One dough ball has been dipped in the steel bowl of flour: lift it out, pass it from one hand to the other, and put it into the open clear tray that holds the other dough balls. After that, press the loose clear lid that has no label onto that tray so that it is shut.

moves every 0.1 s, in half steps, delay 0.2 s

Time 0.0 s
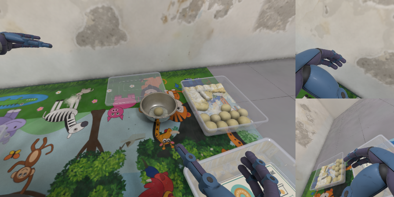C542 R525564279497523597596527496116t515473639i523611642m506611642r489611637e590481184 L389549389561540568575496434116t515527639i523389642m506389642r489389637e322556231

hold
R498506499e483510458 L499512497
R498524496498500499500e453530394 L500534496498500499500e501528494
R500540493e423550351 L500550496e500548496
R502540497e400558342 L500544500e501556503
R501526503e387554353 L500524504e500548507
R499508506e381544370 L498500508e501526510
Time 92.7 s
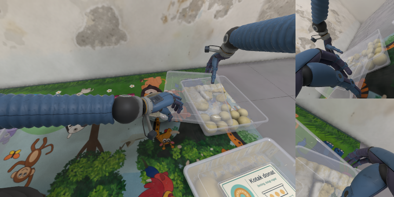C542 R576610412488598485514517598116t515473639i523612642m506612642r489612637e572507284 L520611345540588527427548451035t518484644i523434642m506435642r490434637e366543291

R528508516498476499500r501498501 L589502490501512498500t495486500e597478489
R520508509498482499500m502490501 L568504495501510498500t494487500e576482489
R510504503500488500500 L538502502e547488495
Lt493487500e521494496
Rr500499500 Lt493487500
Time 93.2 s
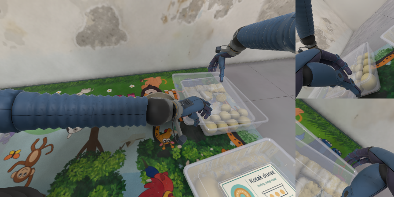C542 R585612417491598483495517598116t515473639i523611642m506611642r490611638e563509295 L544613339543587522423548459034t518483645i523434642m506435642r490434637e390539289

Lt493488500
Lt493488500
hold
Lt493488500
hold
hold
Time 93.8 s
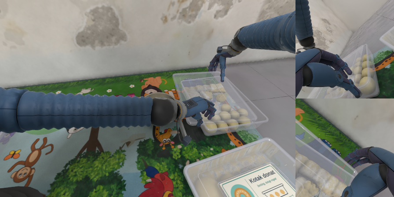C542 R586612417491598484493516599116t515473639i523611642m506611642r490611637e562510296 L546613338543587522423549459034t515483644i523434642m506435642r490434637e392538288

Lt493487500
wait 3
R497506494496496500500i502490501 L499502509
R497514494495496497500 L499510509t495487500
R494522494494496494500 L499516509
R492524493i501490502m502490500 L499518506t495486500
R494518494 L499514506
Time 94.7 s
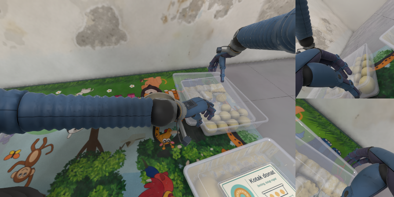C542 R586614417493598482493517598116t515473639i523611641m506611642r490611638e561510297 L546614339543587522423549459035t514484644i523434642m506435642r490434637e393539288

R497512494496498500500i501490503 L499510509
R496510495r499500500 L500506507
R495508504 L502504497
R495506513 L502500485t496486500
R494502522m501492501 L502498476
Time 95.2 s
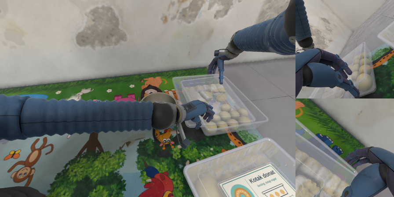C542 R586617418494598481494519598116t515473639i523610642m506610642r489611637e557511300 L546617338543587522423549459034t514483644i523434642m506435642r490434637e394540285

R495498525i501495501r501500500 L502500473t499492500
R494498518i500501500m499501501 L501502482t501500500
Ri499507498m499507500 L500500493t503510500
Ri499508498m499508499 Lt504512500
R500498500i499506498m499506499
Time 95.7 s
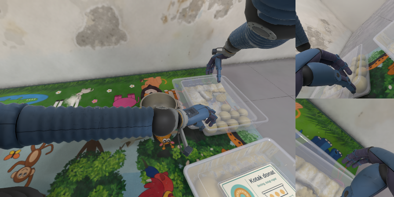C542 R585618423494598480493520598116t515473639i524603644m507603643r490611637e548509311 L546617333544587523423549460023t511472644i523434642m506435642r490434637e393543282

hold
hold
hold
R498498499
hold
L500498500
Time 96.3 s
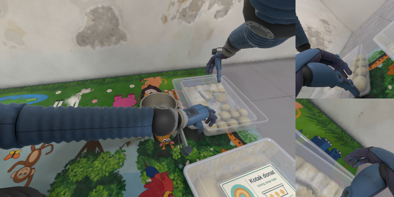C542 R585618423494598480492520598116t515473639i523610642m506611642r490611637e547509312 L546617333544587522423549460033t515483644i523434642m506435642r490434637e393543282

L500498500
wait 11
R468502495502494501500 L497490498e493494512
R438504491502490504500 L491480495
R426506484502490504500 L481474493
R428504484502492504500e533514455 L473468491e459506511
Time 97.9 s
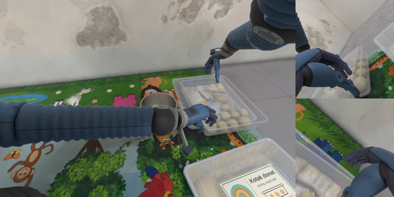C542 R581618422494598480490519598116t515473639i523610642m506611642r490611637e549510309 L546616333544587522423549460033t515483644i523434642m506435642r490434637e393542283

R436504479 L464470495e451510508
R443502478501500503500 L463476497e452510507
R466502478 L466484499e460510502
R491500481 L476488498e471508497
R503498483 L487492499
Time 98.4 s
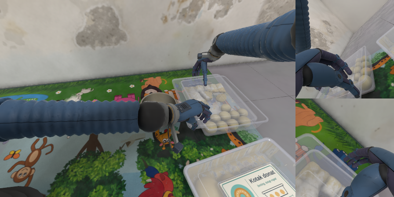C542 R564619418493598482485517597116t515473639i523611642m506611642r490611637e559514296 L538609331544587523423549460033t515483644i523434642m506435642r490434637e381544287

R502500485
R502506485i500500501 L500502500
R503504488
R502504492
R503504495
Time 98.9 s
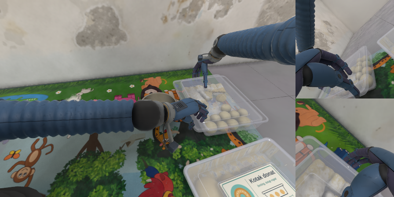C542 R564619413493598482485517597116t515473639i523612642m506611642r490611637e562514291 L535607331544587523423549460033t515483644i523434642m506435642r490434637e377545287

R510504499i500499500
R520504502
R526504503i500498500
R527502504m500497501
R526502503i500497500r499499500
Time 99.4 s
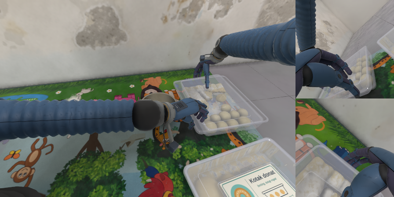C542 R566619413492598482485517597116t515473639i523612642m506613642r490612637e562514291 L535607331544587522423549460033t515483644i523434642m506435642r490434637e377545287

R526502503
R526504503
R526504503i499497501m499496500
R527504504i499496501
R527502504m499495500
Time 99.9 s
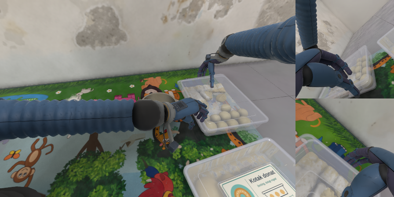C542 R572619414492598482485517597116t515473639i524612641m507613642r489612637e560514294 L535607331544587522423549460033t515483644i523434642m506435642r490434637e377545287

R527502504i499496501r500498501
R527504504r500499501
R521508503m499496501
R511508504i499496502
R505506507
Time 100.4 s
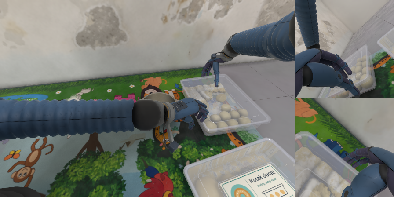C542 R578619415492598482484517597116t515473639i523611642m506611642r489612638e557514297 L535607331544587522423549460033t515483644i523434642m506435642r490434637e377545287

R504502514r500500499
R501498519
R497496521i499500500m500499500
R496470514i500502499m501502500
R503456502i501503499m501503500 L500488500
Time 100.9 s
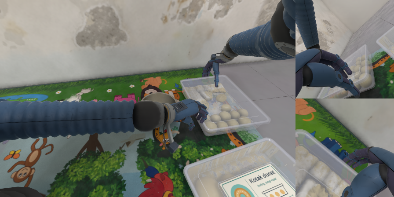C542 R579621417492598481485518597116t515473639i522608644m505608643r489611637e554513301 L535609331543587522423549459033t515483644i523434642m506435642r490434637e377545287

R503468483503500499500
R500474468504500500500
R502484445509500501500e574488416
R502500425512500500500 L500498500
R502512413514500499500
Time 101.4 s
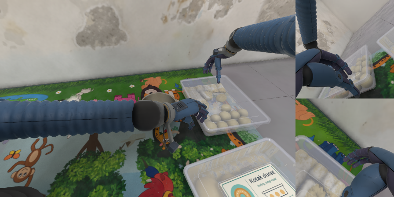C542 R579612414493598484485515598116t515473639i523611643m506611643r489611637e563511293 L535608331544587522423549460033t515483644i523434642m506435642r490434637e377545287

R502512413514500499500
R505510412514500499500
R503510416513500501500
R501510431511500502500
R500506452509500501500e525478461 L499500502
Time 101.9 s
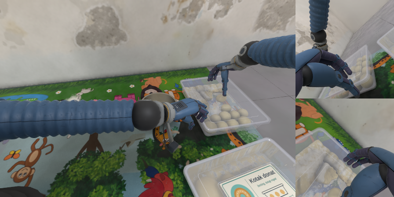C542 R580615392495600498485502599116t515473639i523611643m506611643r489611637e582505267 L535607331544587522423549460033t515483644i523434642m506435642r490434637e377545287

R499504474
hold
hold
hold
R500498500
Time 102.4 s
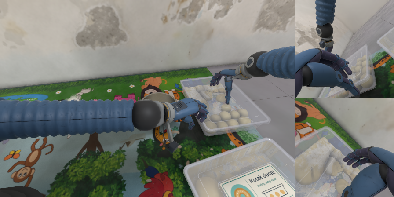C542 R580616384495600503485496599116t515473639i523611643m506611643r489611637e588500257 L535608331544587522423549460033t515483644i523434642m506435642r490434637e377545287

hold
hold
L497500501
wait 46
R501508498
R502518497
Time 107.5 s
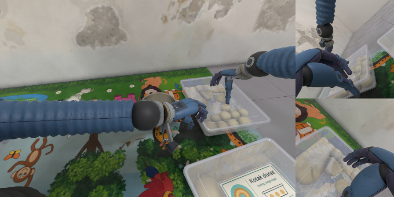C542 R580616384494600503485496599116t515473639i523611643m506611643r489611637e588500257 L535608331544587522423549460033t515483644i523434642m506435642r490434637e377545287

R499520497
R498514499
R500508500 L499498502
R500506500
R500504500
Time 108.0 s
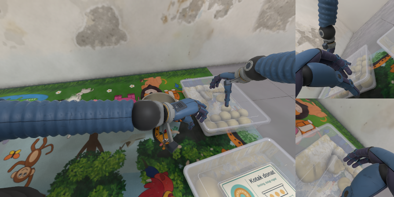C542 R580620384494600503485496599116t515473639i523611643m506611643r489611637e586503257 L535608331544587522423549460033t515483644i523434642m506435642r490434637e377545287

Rm499501499
hold
hold
hold
L500502500
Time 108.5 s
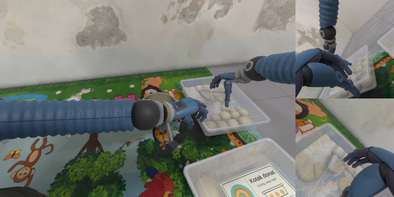C542 R580620383495600503485496599116t515473639i523611643m506611642r489611637e586504257 L535607331544587522423549460033t515483644i523434642m506435642r490434637e377545287

R498504499m500500501
R498510499t501501501
R498516499
R498522499t501502501m500500502
R498526499
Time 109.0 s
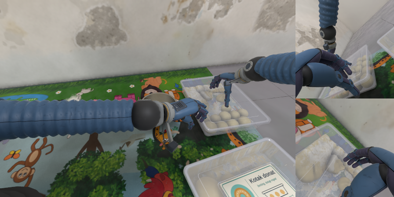C542 R580621384495600503485496599116t515472638i523611643m506611641r489611637e585504257 L535607331544587523423549460033t515483644i523434642m506435642r490434637e377545287

R498532496t500504502m500501502
R497534494m500502502
R497534494t499506502m499503502
Rt499508503
Rt499509503m498505503
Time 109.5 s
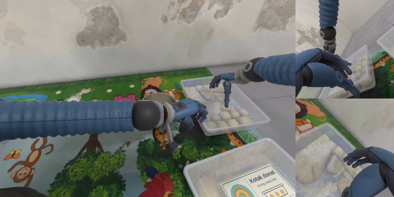C542 R580621385495600505485495599116t516469637i523611643m507608640r489611637e584506257 L535608331544587522423549460033t515483644i523434642m506435642r490434637e377545286

Rt498509504m498504504
Rm497504504
Rt498510504m497504504
Rm497505504
Rt498512504m497506503
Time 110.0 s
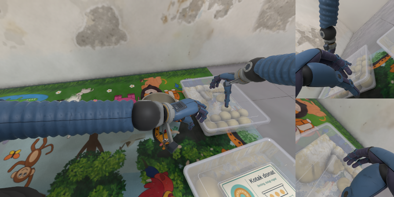C542 R580621385495600505485495599116t516469637i523611643m507609641r489611637e585505257 L535608331544587522423549460033t515483644i523434642m506435642r490434637e377545287

Rm497507503
R497538494t497513505
R496542495m496507502
R496546495t497512504
R497550494t497514505
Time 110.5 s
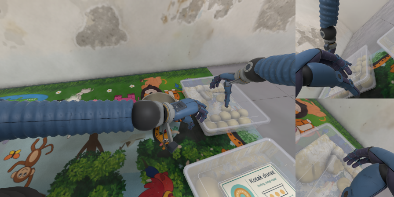C542 R580621384495600505485494599116t516470638i523611643m507609642r489611637e585505257 L535608331544587522423549460033t515483644i523434642m506435642r490434637e377545287

Rt497516506m496510503
Rm496510503
Rt497517506m495511503
Rt497518506
Rm495512502
Rm495513502
Rt497518506
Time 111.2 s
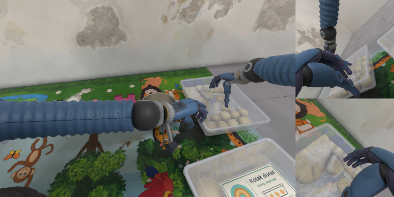C542 R580621385495600505485494599116t515469637i523611643m507608642r489611637e585506257 L535608331544587522423549460033t515483644i523434642m506435642r490434637e377545287

hold
Rt496518506
R497548494t496519506m494512502 L499498502
R499536495 L495492501
R499522495t497520506 L486486501
R500498500t497519506 L476476502
R501474503 L469468501
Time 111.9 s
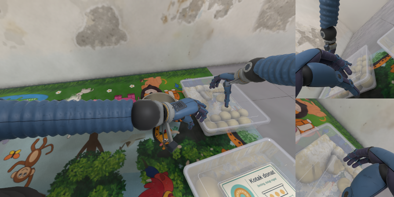C542 R580621384495600505485495599116t515471638i523611643m506610642r489611637e585505257 L534607331544587522423549460033t515483644i523434642m506435642r490434637e376545287

R503446502501502503500m499502500e524456495 L467464501
R507426495507506504500t501499500m504493500 L468464500
R515420483511510504500t503487496m505491499 L466470499
R517422475516512505500t503485496m504492499 L468474495
R514430476516512505500t502489496 L472478500
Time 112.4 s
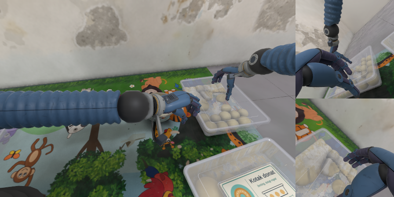C542 R581611384494600506487493599111t512488644i523611643m502619643r489611637e591496255 L527599332544587523423549460033t515483644i523434642m506435642r490434637e366543293

R509444480511510504500 L479482500e478500501
R508454482509510505500e519452476 L480486498e481508493
R507456483509508505500e516464472 L482486499e482506494
R506458485510506503500e510480467 L484484500e484498500
R504472489506506501500e506494469 L487490499e489496503
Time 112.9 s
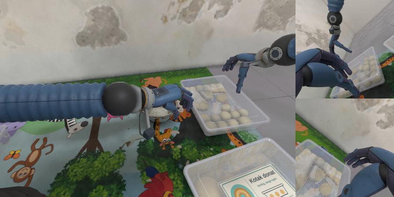C542 R585593380491598519498481598116t515473638i523611643m506611642r489611637e599477247 L520592332544587523423549460033t515483644i523434642m506435642r490434637e358542294

R501488494e502500485
Re500500496
hold
R498500499500500500500 L500502500
hold
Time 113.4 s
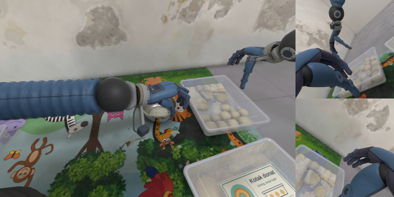C542 R586586378491597524502476597116t515473638i523611643m506611642r489611637e601475241 L517590332544587523423549460033t515483644i523434642m506435642r490434637e355541294

R498502499
hold
hold
L499504497
hold
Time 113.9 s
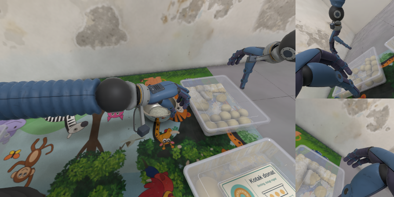C542 R586586378490597524502476597116t515473638i523611643m506611642r489611637e601475240 L517590332544587523423549460033t515483644i523434642m506435642r490434637e355541294

hold
hold
hold
hold
hold
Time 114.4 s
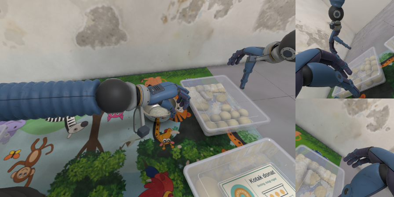C542 R586586378490597524502476597116t515473638i523611643m506611642r489611637e601475240 L517590331544587523423549460033t515483644i523434642m506435642r490434637e355542294

hold
hold
hold
hold
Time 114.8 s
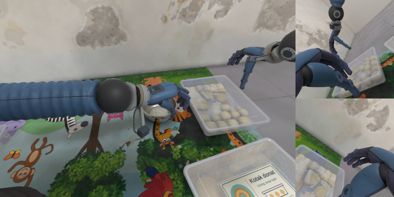C542 R586586378490597524502476597116t515473638i523611643m506611642r489611637e601475240 L517590331544587523423549460033t515483644i523434642m506435642r490434637e355542294

R500500500
hold
hold
hold
hold
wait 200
done
